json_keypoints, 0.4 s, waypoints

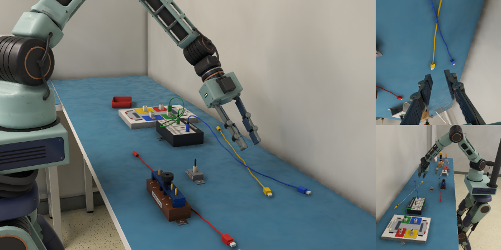R 547 -172 120, 19 -63 -75, 98 4 22, 32. Base. Camera -88 -997 479, 46 84 -30, 88 -48 2
{"arm": {"points": [524.1, -96.2, 210.5, 521.6, -172.6, 114.3, 572.8, -170.5, 125.7]}, "base": [0.0, 0.0, 0.000]}

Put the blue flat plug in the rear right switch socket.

{"arm": {"points": [538.9, -114.7, 147.1, 530.9, -216.1, 78.3, 582.5, -206.8, 78.5]}, "base": [-0.1, -0.1, 0.000]}
